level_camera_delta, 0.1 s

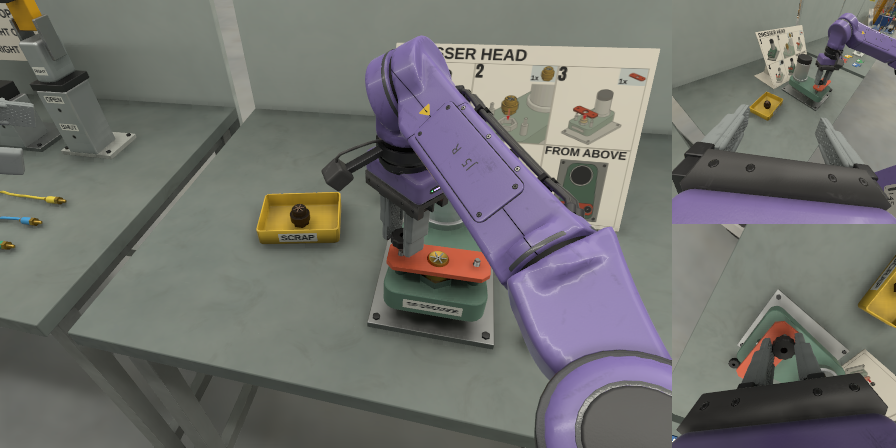R 62 393 406, 0 100 0, -57 0 82, 31. L -377 220 421, 85 38 35, 36 5 -93, 94. Base. Camera 1391, -5 67 74, 100 7 0

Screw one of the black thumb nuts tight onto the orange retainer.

R500503500500500500494 L500500500 B500500500
